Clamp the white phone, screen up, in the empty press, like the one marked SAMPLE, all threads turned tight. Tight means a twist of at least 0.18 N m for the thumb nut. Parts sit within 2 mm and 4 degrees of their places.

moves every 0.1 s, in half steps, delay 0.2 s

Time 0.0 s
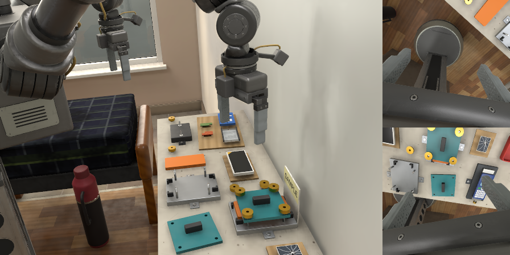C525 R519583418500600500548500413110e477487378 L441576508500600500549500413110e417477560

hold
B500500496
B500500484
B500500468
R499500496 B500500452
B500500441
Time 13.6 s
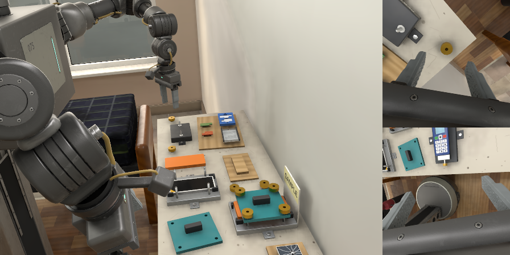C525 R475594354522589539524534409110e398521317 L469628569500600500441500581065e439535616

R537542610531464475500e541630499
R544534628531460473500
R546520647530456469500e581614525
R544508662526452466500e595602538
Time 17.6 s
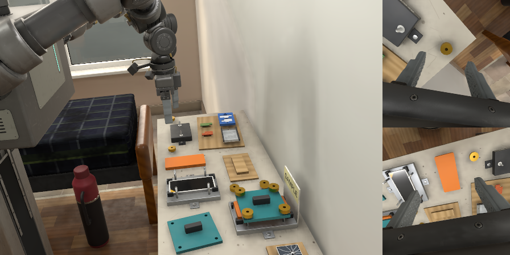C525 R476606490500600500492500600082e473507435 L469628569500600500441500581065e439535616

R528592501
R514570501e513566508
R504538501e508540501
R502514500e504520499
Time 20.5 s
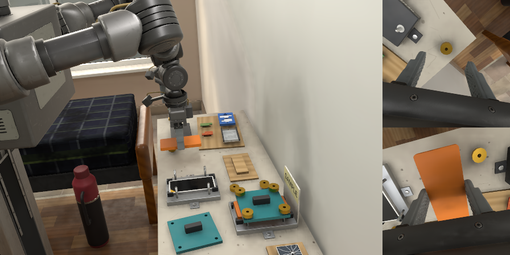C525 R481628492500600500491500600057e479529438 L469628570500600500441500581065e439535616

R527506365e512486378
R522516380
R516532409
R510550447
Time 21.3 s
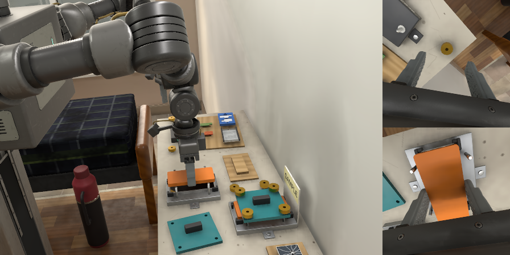C525 R489635454499600500491500600057e484530404 L469628569500600500441500580065e439535616

hold
R500506498
R500512498
R500516500
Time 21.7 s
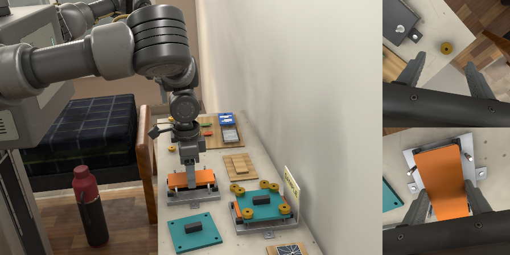C525 R489636454500600500491500600057e484531404 L469628570500600500441500581065e439535616

R500514500
hold
hold
R500500500
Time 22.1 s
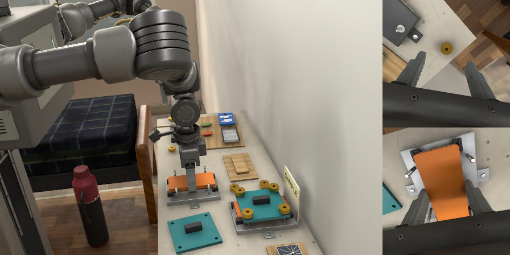C525 R489639454500600500491500600057e484534404 L469628570500600500441500581065e439535616

hold
hold
R500500500500500500510
R498500500500500500508
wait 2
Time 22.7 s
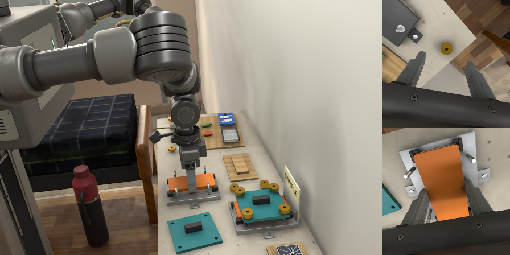C525 R489639454500600500491500600061e484534404 L469628570500600500441500581065e439535616

R500482498
R500454498
R502436478500498498500
R501438441500494500500
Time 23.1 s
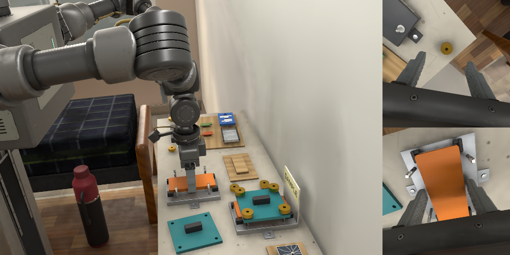C525 R489637454500600500491500600065e484533404 L469628570500600500441500581065e439535616

R502458401500490500500e480458409
R505480375500488500500e473470389
R504496367500488500500e468484384
R504502367500488502500e463498381
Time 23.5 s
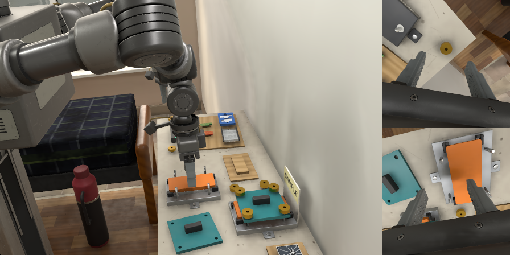C525 R489627441500600500486500599065e481524393 L469628570500600500441500581065e439535616

R502506387500488502500e464520394
R501518417500490500500e472532418
R501522451500492500500
R502514480
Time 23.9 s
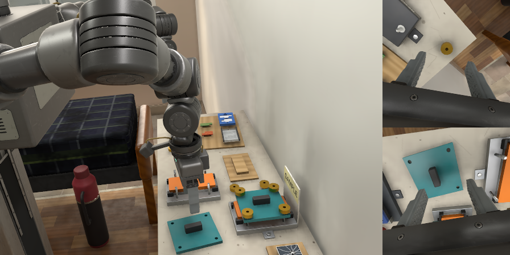C525 R490627417500600500479500598065e474523370 L469628569500600500441500581065e439535616

hold
hold
hold
R500516500498500500463
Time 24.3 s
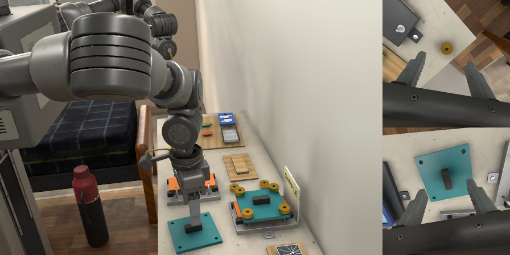C525 R490630413500600500476500597065e472527364 L469628570500600500441500580065e439535616

R502534502498498500500e509536504
R502548502e509554497
R500550502
R498542500
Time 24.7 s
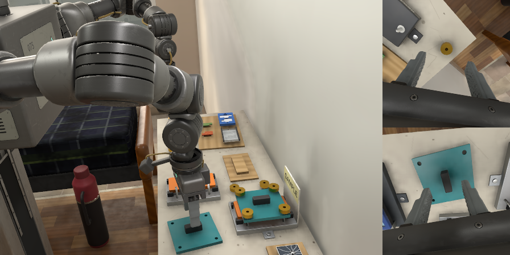C525 R490634413500600499475501597042e473529365 L469628569500600500441500581065e439535616

R498532500
R500518500
hold
hold
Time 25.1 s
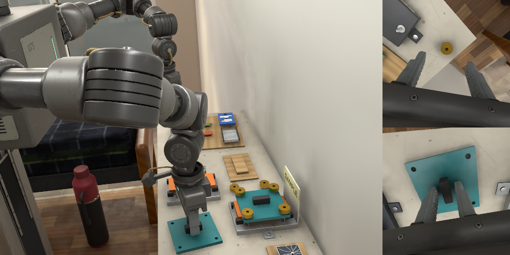C525 R490642413500600499475501597028e475537365 L469628569500600500441500581065e439535616

hold
R500500500500500500472
hold
hold
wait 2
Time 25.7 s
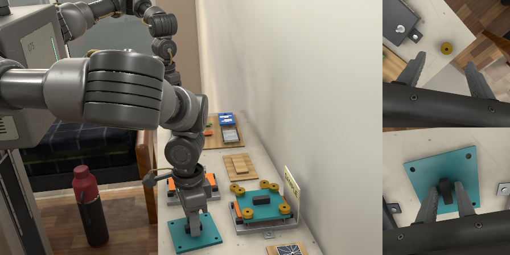C525 R490642413500600499475501597015e475538365 L469628569500600500441500581065e439535616

hold
R498494500
R498472500
R500446502
R500420510
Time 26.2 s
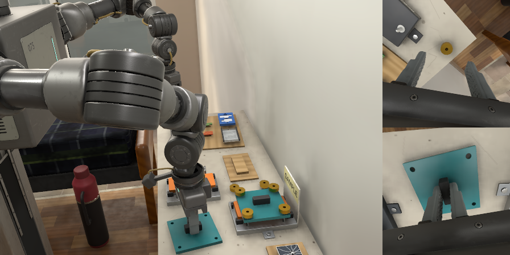C525 R490642413500600499475501597013e475538365 L469628569500600500441500581065e439535616

R498412522500502500500
R497432558500508500500
R497466595500512500500e530476579
R496490621500514500500e541494609
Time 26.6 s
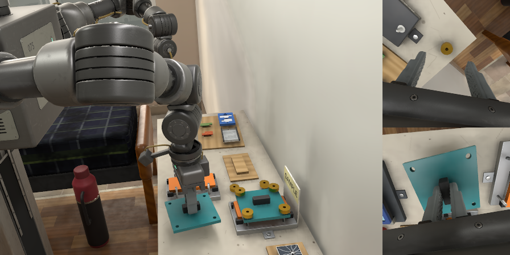C525 R490627416500600500476500597013e473529365 L469628569500600500441500581065e439535616

R497496628500514500500e536498612
R496498621500514500500e529502609
R496500613502512500500
R497510585502508500500
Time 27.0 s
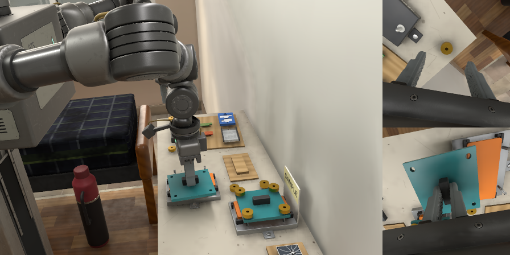C525 R489625439500600499485501599013e480527383 L470628570500600500441500580065e439535616

R497520552500506500500
R498518524
hold
R500500500
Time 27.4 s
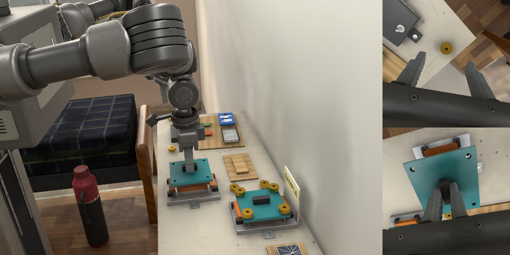C525 R489627454500600499491501600013e483529399 L469628570500600500441500581065e439535616

hold
hold
R500506498
R500514498
